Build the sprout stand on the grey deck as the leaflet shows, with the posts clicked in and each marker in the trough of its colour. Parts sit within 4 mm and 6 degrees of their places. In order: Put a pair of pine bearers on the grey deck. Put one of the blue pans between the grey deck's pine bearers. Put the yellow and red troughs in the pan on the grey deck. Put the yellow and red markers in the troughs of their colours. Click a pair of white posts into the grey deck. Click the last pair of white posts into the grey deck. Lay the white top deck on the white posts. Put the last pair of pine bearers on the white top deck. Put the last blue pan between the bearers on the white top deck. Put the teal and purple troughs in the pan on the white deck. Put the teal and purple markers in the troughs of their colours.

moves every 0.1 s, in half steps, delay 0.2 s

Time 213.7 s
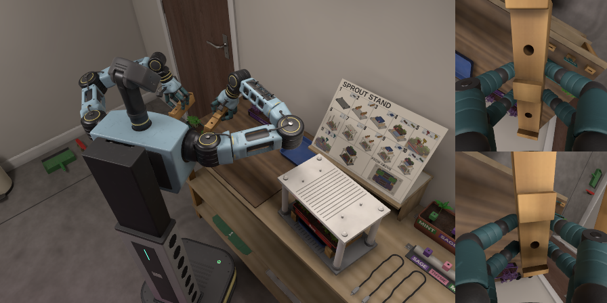C544 R469732546459588522423453543024t519480630i519520630m481520630r481480630e527699473 L424732567529595487417532545024t519520630i519480630m481480630r481520631e330698572

B468454460
B473461466
B480469474
B486479482
Lt500473488r500457469 B493489491
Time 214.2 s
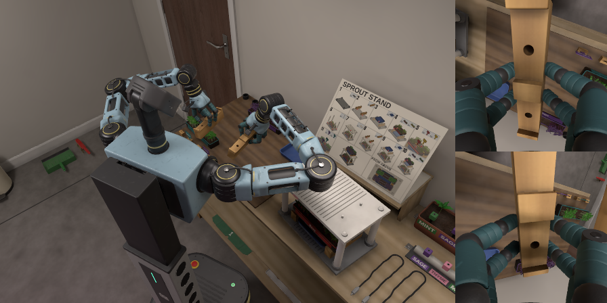C544 R495732509462588528430452553024t519480630i519520630m481520630r481480630e542699427 L453732536526595483424531557024t519520630i519480630m481480630r481520631e362698554

B498494495
B500488492
Rr500541473 B498477484
B496464476
B495454468
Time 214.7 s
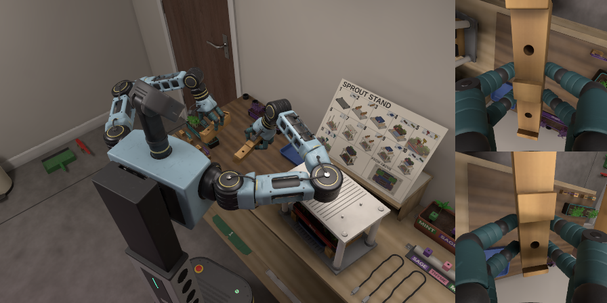C544 R500732502464589529431453556024t519480630i519520630m481520630r481480630e546699415 L460733531526595481426532559024t519520630i519480630m481480630r481520631e371698549

B494446462
B493441459
B492437457
B492436455
B492437455
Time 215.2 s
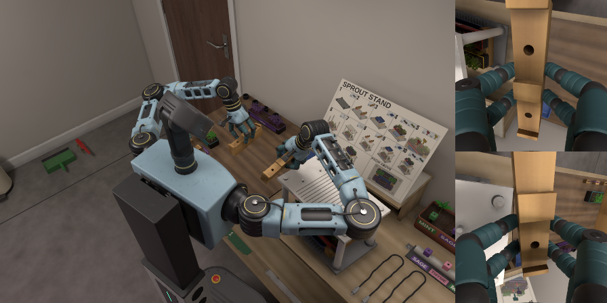C544 R532732468468588534440453565024t519480630i519520630m481520630r481480630e565699375 L496732503523595478435532570024t519520630i519480630m481480630r481520631e412698534

B493440457
B494444461
B495451466
B496461473
B497472480
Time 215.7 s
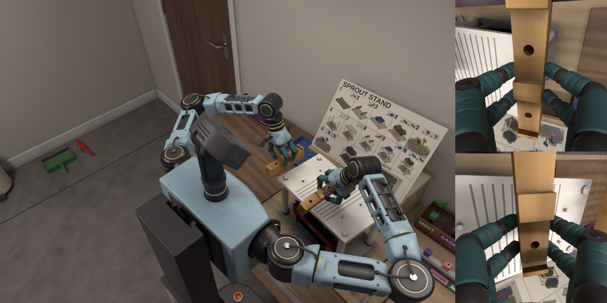C544 R559732429473588539451452573024t519480630i519520630m481520630r481480630e577699334 L529732469519595476446531579024t519520630i519480630m481480630r481520631e449698514

B498483488
hold
hold
hold
hold
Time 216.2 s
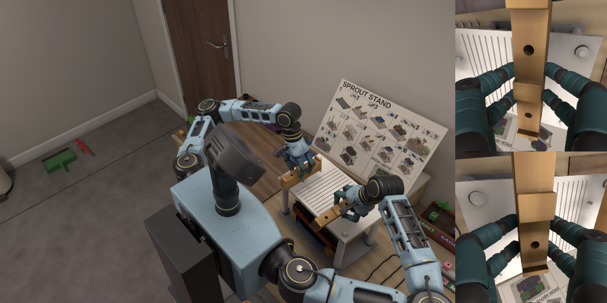C544 R564732419475588540454453575024t519480630i519520630m481520630r481480630e579699323 L536732460518595475450531580024t519520630i519480630m481480630r481520631e458698507

hold
hold
hold
hold
R518500515498500500500 L521498517502500502500
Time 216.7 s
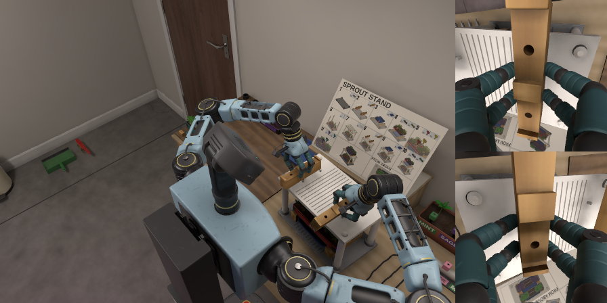C544 R565732419475588540454453575024t519480630i519520630m481520630r481480630e579699323 L536732460518595475450531580024t519520630i519480630m481480630r481520631e459698507

R541500533496500498500 L545496531506500506500
R570502552494500498500 L567504542508500508500
R586506562494500498500 L569516544510500508500
R582516560496500498500 L549532531
R563528548496500496500 L523542517
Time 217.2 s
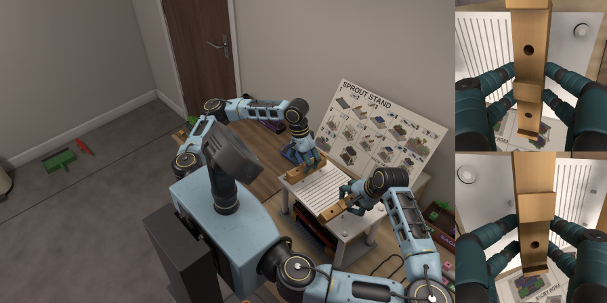C544 R572732425475589538453455576024t519480630i519520630m481520630r481480630e581699328 L543732465515596477449527581024t519520630i519480630m481480630r481520631e464697506

R535538527 L504540504502500500500
R512542512e502508514 L496534500
R502538502 L496528498
R500530498 L498526498
R500526498
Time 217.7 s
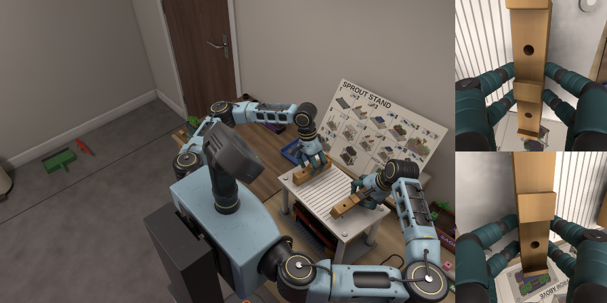C544 R583740433476590535452457577024t519480630i519520630m481520630r481480630e583701338 L548741468513597480448524582024t519520630i519480630m481480630r481520631e469700504

R498532500
Rt500527486r500539474 L500504500
hold
Rt500524488i500457474r500536477
hold
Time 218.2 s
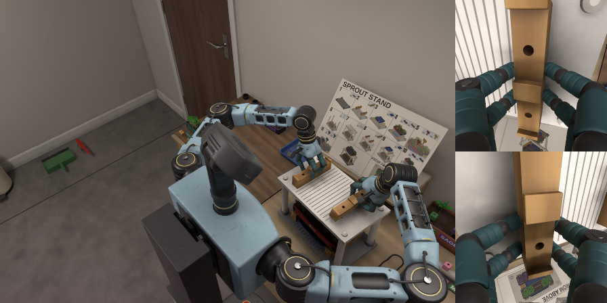C544 R583742433477590536452457577024t519484628i519524631m481524631r481484628e583702338 L548742468514597480448524582024t519520630i519480630m481479630r481520631e469701504

R498522500t500522490i500455473m500455473r500534479
hold
R498512500
R498494500
R496474500500500500500
R492456498
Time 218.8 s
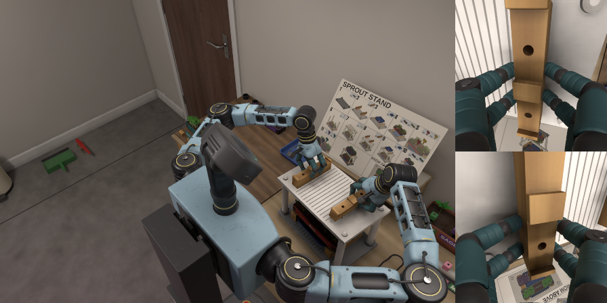C544 R583742433477590536452457577024t519485627i519525631m481525631r481485627e583702338 L548742468513597480448524582024t519520630i519480630m481479630r481520630e469701504

R476448487502500500500t500524488i500457474m500457474r500536477
R453456467504500500500t500525487i500458475m500458475
R435470452504500502500m500458476r500538476
R422480442506500504500
R422486442e484496438
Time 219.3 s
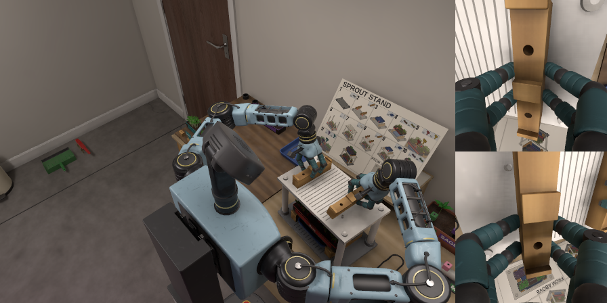C544 R578734430477590537452457576024t519483628i519523631m481523630r481483629e583700336 L548742468513597480448524582024t519520630i519480630m481479630r481520630e469701504

R433490452504498504500e485496448
R451492465e489496466
Re493496480
R488498492 Le502500500
Rt500526487i500459476m500459476r500538475
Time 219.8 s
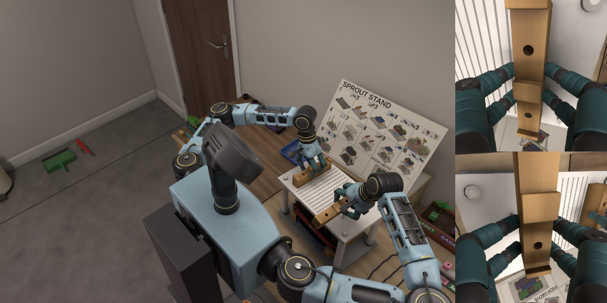C544 R565732420476588540453453575024t519483628i519523631m481523630r481483629e579699323 L548742468513597480448524582024t519520630i519480630m481479630r481520630e469701504

hold
hold
R520500513
R543502531498500500500
R572506552496500500500
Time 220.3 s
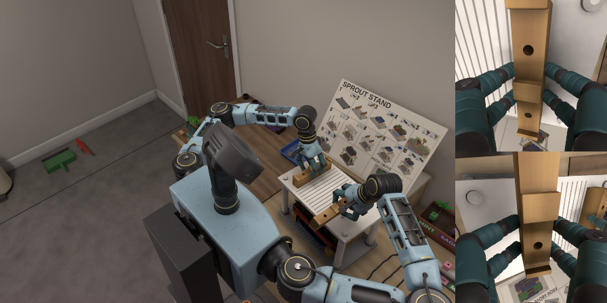C544 R564732419475588540453453575024t519483628i519523631m481523630r481483629e579699323 L548742468513597480448524582024t519520630i519480630m481479630r481520630e469701504

R586512562494502500500
R582522558
R565534546496502498500
R539542529t500526486m500459477r500538474
R516546514
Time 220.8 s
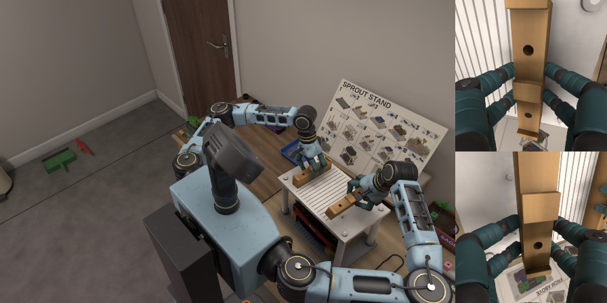C544 R579734430474589537453455576024t519483628i519523631m481523630r481483629e582700334 L548742468513597480448524582024t519520630i519480630m481479630r481520630e469700504

R504540504
R498532500
R498528498
R498532498
Rt500523489i500456473m500456473r500536478
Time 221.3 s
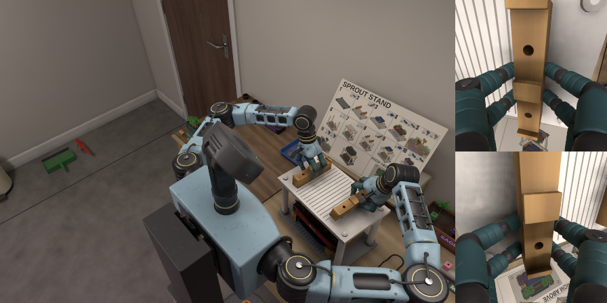C544 R583741432476590537453456576024t519484628i519524631m481524631r481484628e583703338 L548742468513597480448524582024t519520630i519480630m481479630r481520630e469700504

R500528500
Rt500520491r500532481
hold
hold
R498506500
R498486498
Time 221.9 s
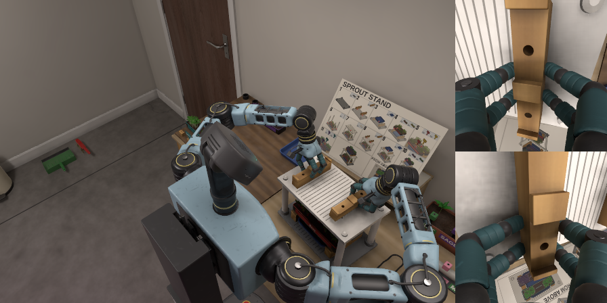C544 R583742432476590537453456576024t518487626i519526631m481526631r481487626e583703338 L548742468514597480448524582024t519520630i519480630m481479630r481520630e469701504

R496466498
R488452492502500500500e500478492
R465450479t500524488i500457475m500457475r500537476
R443462462504500500500
R424474448504500502500t500526486i500459476m500459476r500538474 Lt500474488r500457468
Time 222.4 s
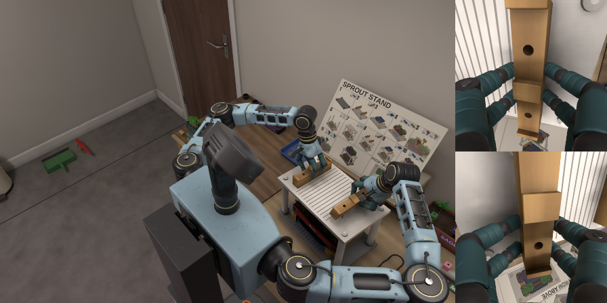C544 R582737432476590537453456576024t518483629i519523631m481523631r481483629e583701336 L548742468513597480448524582024t519520630i519480630m481479630r481520630e469700504

R418482442
R424486446502500504500
R437490458
R461492475
R480496489500498502500
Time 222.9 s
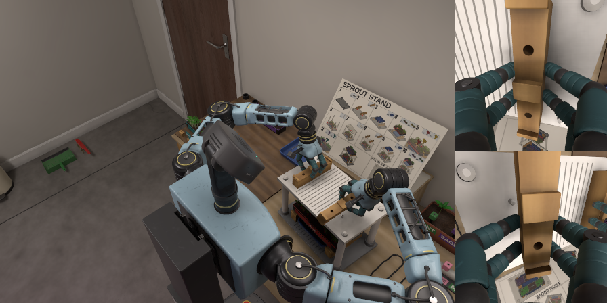C544 R568732422476589540454454576024t518483629i519523631m481523631r481483629e580700324 L548742468513597480448524582024t519520630i519480630m481479630r481520630e469700504

hold
hold
hold
hold
hold
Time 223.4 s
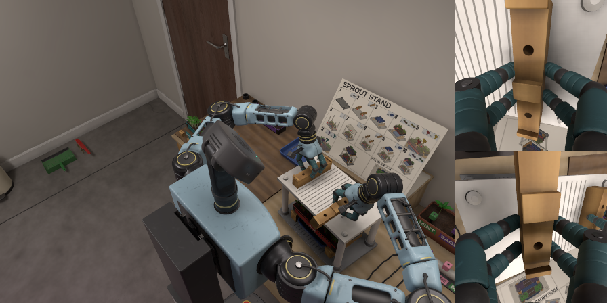C544 R564732420475588540453453575024t518483629i519523631m481523631r481483629e579700323 L548742468513597480448524582024t519520630i519480630m481479630r481520630e469700504

R498500500
Ri500459477m500459477r500539473
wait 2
R520502515
R543504531498500498500
R571508550e518498558 Le500502502
R586512562496500498500e518496570 Le500502502
R582520558
R565532546496502496500
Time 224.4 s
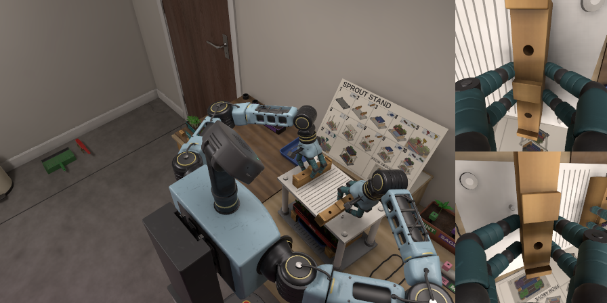C544 R572733425475589539453454575024t518483629i519523631m481523631r481483629e582700331 L548742468513597480448524582024t519520630i519480630m481479630r481520630e469700504

R539542529
R518544513t500526485i500459478m500460478r500539472
R504540504
R498532500
R498528498
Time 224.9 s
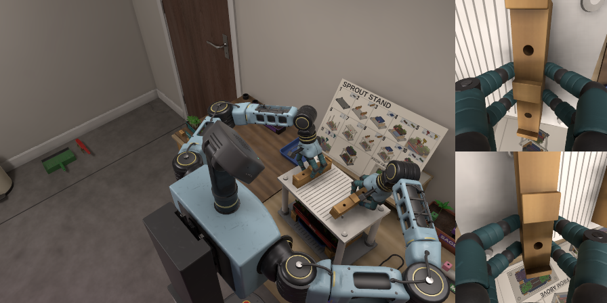C544 R583740433476590537453456577024t518484628i519523631m481523631r481484629e583702338 L548742468513597480448524582024t519520630i519480630m481479630r481520630e469700504

R498532498i500457476m500457477
Rt500523488i500455474m500455475r500535475
Rt500519492i500453472m500452472r500531482
R498526500
hold
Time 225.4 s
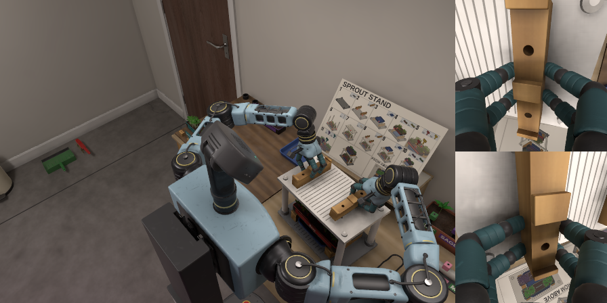C544 R583742433477590538453456576023t518488625i519527632m481527632r481488626e583703337 L548742468514597480448524582024t519520630i519480630m481479630r481520630e469700504

hold
R498506500
R498486500
R494468498500500500500 L500504500
R488452492502500500500t500521490m500454473r500533479
R465450479504500500500t500524488i500457475m500457475r500537476
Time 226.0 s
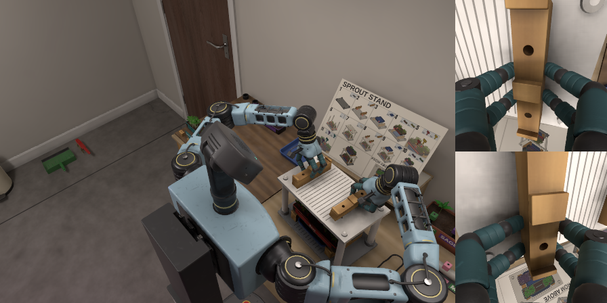C544 R583742432477590537453456577023t518486627i519526632m481526632r481486627e583703338 L548743468513597480448524582024t519520630i519480630m481479630r481519630e469700504

R443460462e493484458 Le500502502
R424474448504500502500e488490444
R418480442e484488438
R424486446502498504500t500525487i500458476m500458476r500538475
R437490458
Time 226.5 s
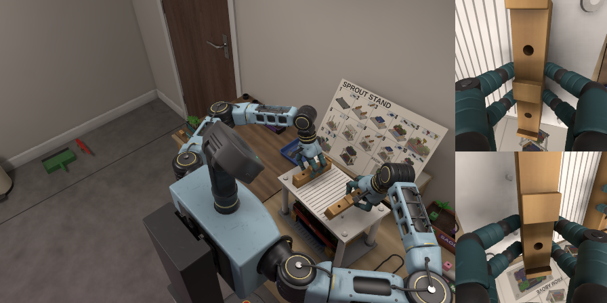C544 R576734428477589539453455576023t518484628i519523631m481523631r481484629e582700332 L548743468513597480448524582024t519520630i519480630m481479630r481519630e469700504

R461494473
hold
R492498496500500502500
Rt500525486r500538474
hold
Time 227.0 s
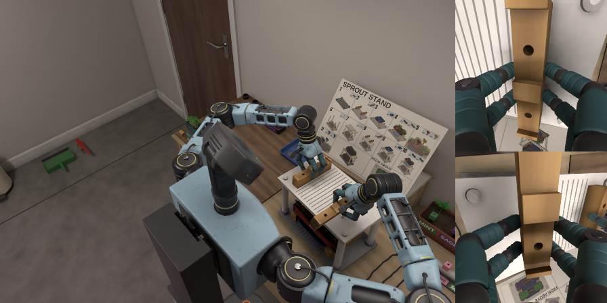C544 R565732420476589540453453575023t518484628i519523631m481523631r481484629e579699323 L548743468513597480448524582024t519520630i519480630m481479630r481519630e469700504

hold
R516502512492500496500
R539504525486500492500
R563506542476500487500
R578508552472500483500
R576512552471500481500i500459477m500459477r500538473
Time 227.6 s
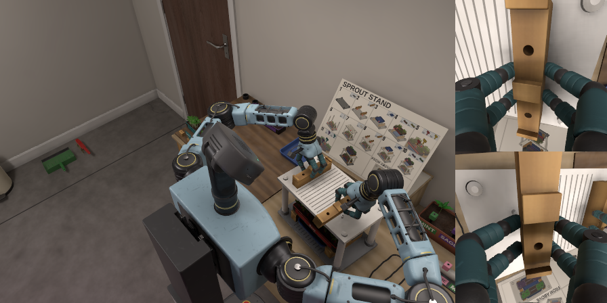C544 R570733423478592534452460578023t518484628i519523631m481523631r481484629e581699330 L548743468513597480448524582024t519520630i519480630m481479630r481519630e469700504

R565516546475500483500
R545526531482500489500
R527532517490500492500
R510534506e500504512
R502530502
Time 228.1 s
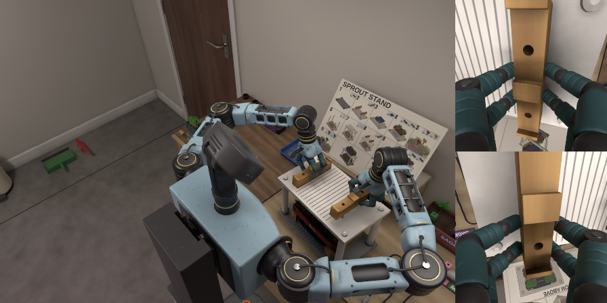C544 R582736431487597518449477583023t518484628i519523631m481523631r481484629e583697345 L548743468513597480448524582024t519520630i519480630m481479630r481519630e469700504

R500524500
R498522500
R498522498t500526485r500538471
R498524498
hold
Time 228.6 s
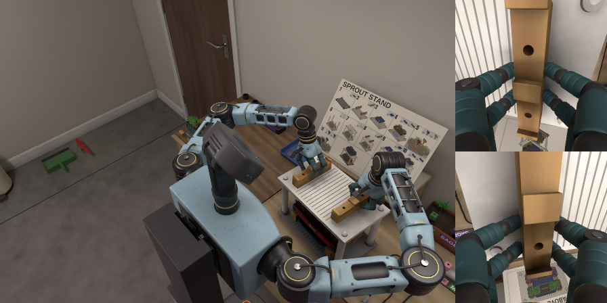C544 R583742431488598518448479583023t518485628i519524631m481524631r481485628e583698346 L548742468513597480448524582024t519520630i519480630m481479630r481519630e469700504

R498522500t500522489i500455472m500455472r500534479
hold
hold
R498510500
R498500500
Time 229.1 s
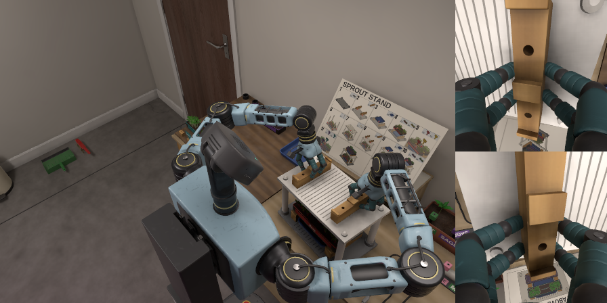C544 R583742431489598518448478583023t518486627i519525631m481526631r481486627e583698346 L548742468513597480448524582024t519520630i519480630m481479630r481519630e469700504

R500494498502500502500
R502492496504500504500
R500492496506500504500i500455474m500455474r500535478
hold
Ri500457475m500457475r500536476
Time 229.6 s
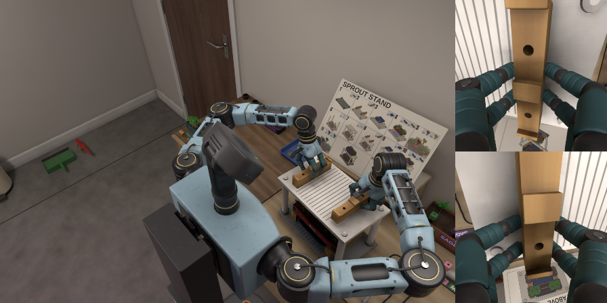C544 R584742431487597519448477582023t518484628i519524631m481524631r481484628e583699345 L548743468513597480448524582024t519520630i519480630m481479630r481519630e469700504

hold
hold
R500498500494502500500
R500498500492502498500
R500498500492502498500
R498498500
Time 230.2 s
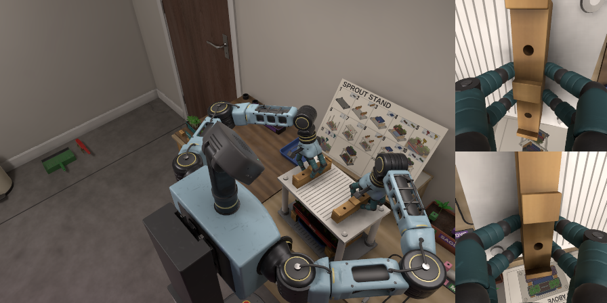C544 R584741431487597519449477583023t518484628i519523631m481524631r481484629e583698345 L548743468513597480448524582024t519520630i519480630m481479630r481519630e469700504

R498502500
R498508500t500524487m500458476r500537475
R498512500
R498514500
R498516498
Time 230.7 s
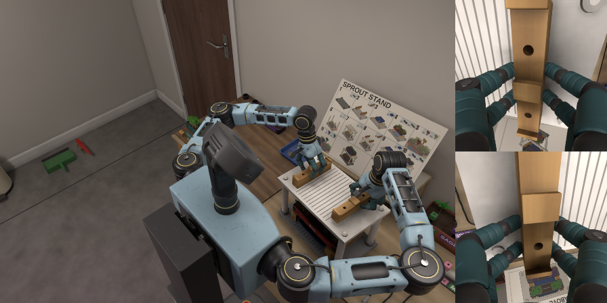C544 R584742431488598517449479584023t518484628i519523631m481524631r481484629e583698346 L548743468513597480448524582024t519520630i519480630m481479630r481519630e469700504

R498518498
hold
R498506500
hold
hold
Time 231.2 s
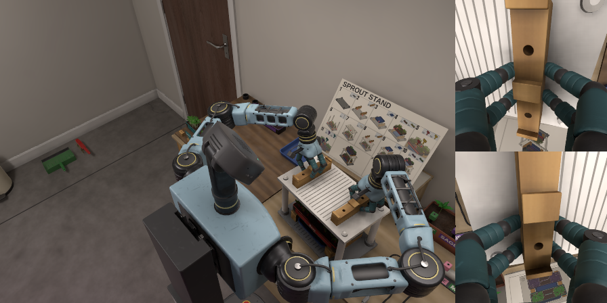C544 R584745431488598517449479583023t518484628i519523631m481524631r481484629e584700346 L548742468513597480448524582024t519520630i519480630m481479630r481519630e469700504

Rt500513494i500476491m500476491r500521490 Lt500487495i500522491m500524490r500475487
Rt500499500i500499500m500499500r500500501 Lt500500501i500501500m500501500r500500501
Rt500498500i500502500m500502500r500498500 Lt500502500i500498500m500498500r500502500
Rt500496500i500504500m500504500r500496500 Lt500504500i500496500m500496500r500504500
Rt500493501i500505499m500505499r500492500 Lt500506500i500495500m500495500r500507500
Rt500491502i500504500m500505500r500490501 Lt500507500i500494500m500494500r500507500
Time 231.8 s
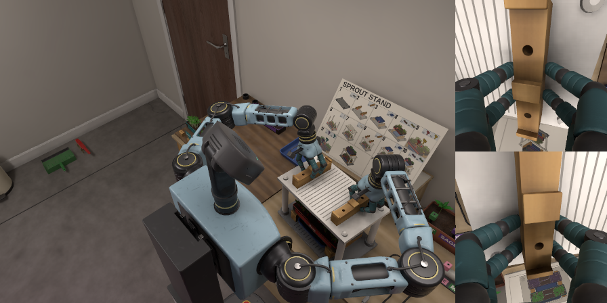C544 R584745431488598517449479584029t518482628i519526631m481527631r481482629e583700346 L548743468513597480448524582029t519522630i519477631m481476631r481522631e469700504

Rt500493502i500501500m500501500r500492502 Lt500504500i500496500m500496500r500505500
hold
R498500498t500498501 Lt500500501
hold
R498490498 L498488500
R498468498 L498466498
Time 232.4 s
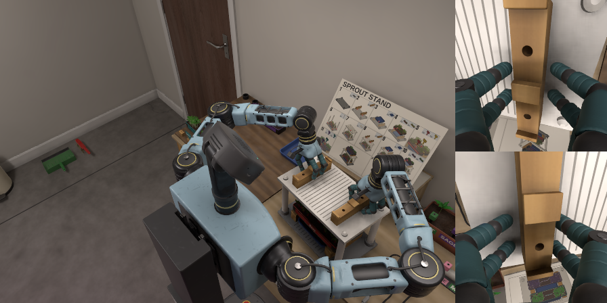C544 R584745431488598517449479584042t518472631i519529631m481530631r481472631e584700346 L548743468513597480448524582041t519529631i519471631m481471631r481529631e469701504

R498444500 L494446508502504500500t500495500i500510501m500510501r500490501
R498422500e498466514 L487436524504510500500
R498416500e496460512 L477446549506522498500t500495500i500505500m500505500r500495500
R498420500e496464514 L468468573508532498500t500495500i500504500m500504500r500496500e470486511
R496440500 L461488591510540498500t500496499i500506498m500506498r500494498
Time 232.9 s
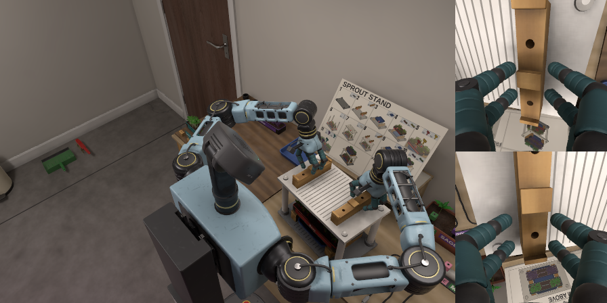C544 R584736431488598517449479584042t518471631i519529631m481529631r481471631e583695347 L547735471513597481451523584029t519524631i519479631m481478632r481522632e468697504

R496464500 L459498599512544498500t500488496i500520493m500520493r500480493
L459504599512544498500t500495499i500508498m500508498r500492498
L459510597512544498500t500501502i500495502m500495502r500505502
L461518595512546500500t500505502
L461526593512546500500m500492502r500508502
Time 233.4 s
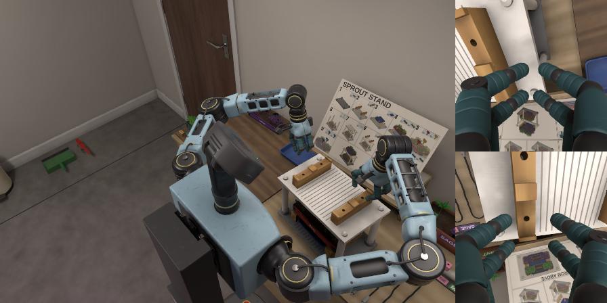C544 R584726431488598517449479584042t518471631i519529631m481529631r481471631e583692348 L540732490510598484478518596008t519515629i519491628m481491628r481509628e459697507

L463534589512546500500
L462544585512546500500e476510505
L464554581510544500500i500499500e480512505
L466562577510546502500e482514503
L468566573510546502500e488516502
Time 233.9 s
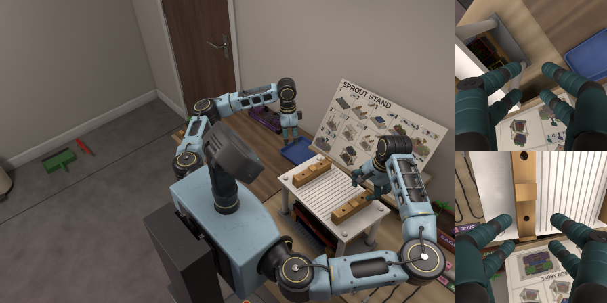C544 R584726431488598517449479584042t518471631i519529631m481529631r481471631e583692348 L533738508506599488508511599021t519519631i519482631m481481631r481519631e454699508

L468570573512546502500
R500498498 L468572573510546502500
L470572573510546502500
L470570569510544502500
L472566567510542500500
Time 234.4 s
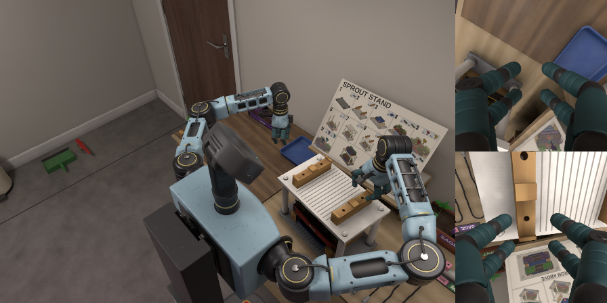C544 R584726431488598517449479584042t518471631i519529631m481529631r481471631e583692348 L525754526502600493543505590022t519519631i519481631m481481631r481519631e450704509

L476558557508536500500
L479546547508528500500
L485530530506520500500
L492514514
hold
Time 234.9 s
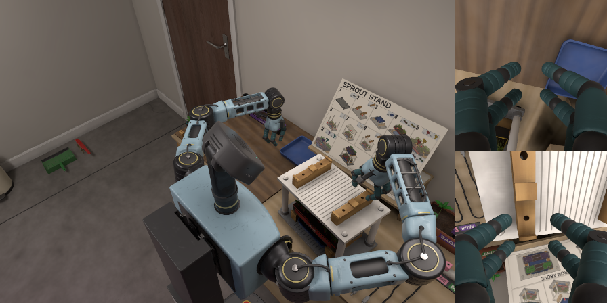C544 R584726431488598517449479584042t518471631i519529631m481529631r481471631e583692348 L520766538500600498564502577022t519519631i519481631m481481631r481519631e450707509

hold
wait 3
R500500496
hold
hold
hold
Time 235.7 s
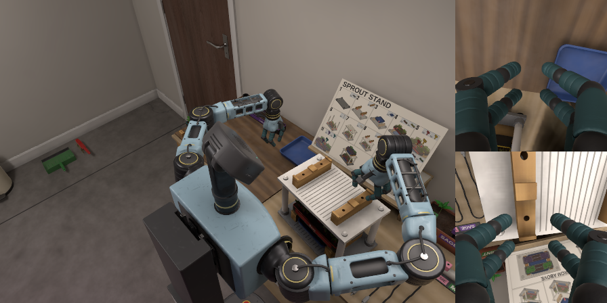C544 R584726431488598517449479584042t518471631i519529631m481529631r481471631e583692348 L520768540500600500568500574022t519519631i519481631m481481631r481519631e449708509

hold
B500504496
B500515486
B501531473
L494502504 B502543462
B502549457
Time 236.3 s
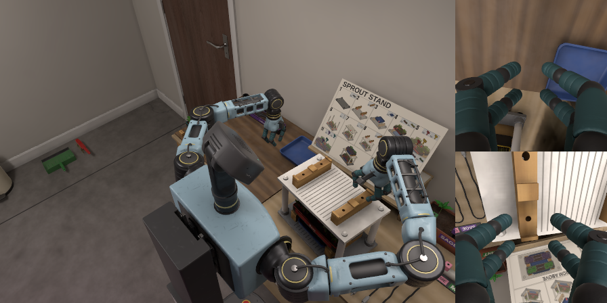C544 R584727430488598517450479584042t518471631i519529631m481529631r481471631e581692348 L521768540500600500569500573022t519519631i519481631m481481631r481519631e450708511

B501547459
B501539466
B501524478
hold
R504500488
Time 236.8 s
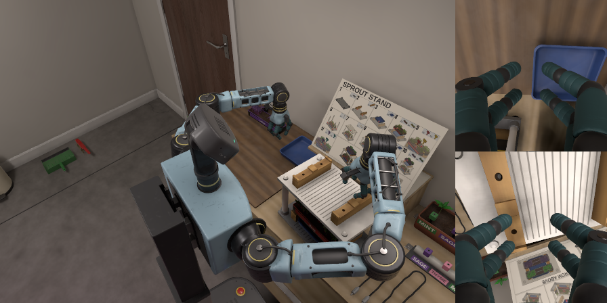C544 R575726434491598518462480590042t518471631i519529631m481529631r481471631e563692351 L529769552500600499578500562022t519519631i519481631m481481631r481519631e455708530

hold
hold
hold
hold
hold
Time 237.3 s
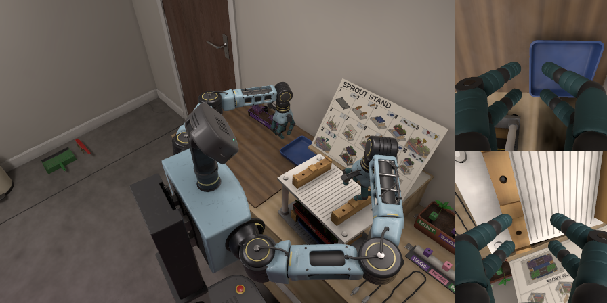C544 R576726432490598519464479591042t518471631i519529631m481529631r481471631e561692351 L531768551500600500579500561022t519519631i519481631m481481631r481519631e456708532

hold
hold
hold
hold
L500518496
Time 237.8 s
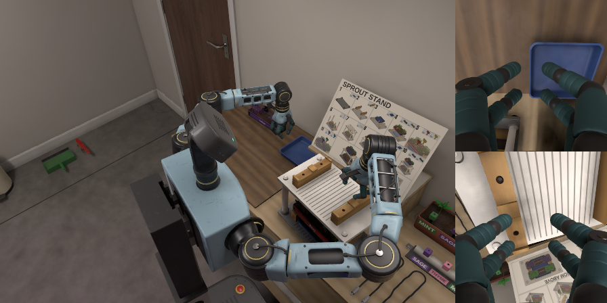C544 R576726433491598519464479591042t518471631i519529631m481529631r481471631e561692351 L531768551500600500579500561022t519519631i519481631m481481631r481519631e456708532

L500538494
L502566492
L504580490
L504590488
L504588490
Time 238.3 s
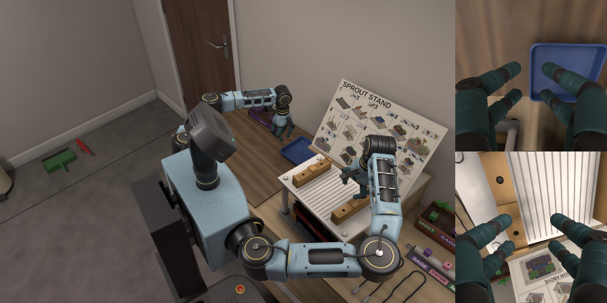C544 R576726433491598519464479591042t518471631i519529631m481529631r481471631e561692351 L531773551500600500579500561022t519519631i519481631m481481631r481519631e457710532

L504574490
L502558494
L500534494
L498516496502502500500
hold
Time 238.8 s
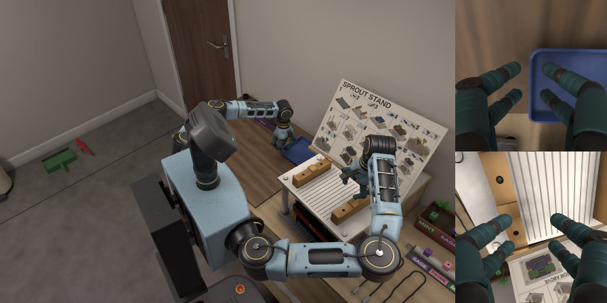C544 R576726433491598519464479591042t518471631i519529631m481529631r481471631e561692351 L532792549500600499579501561022t519519631i519481631m481481631r481519631e460717529

hold
hold
L511504482
L523514467
L525530465
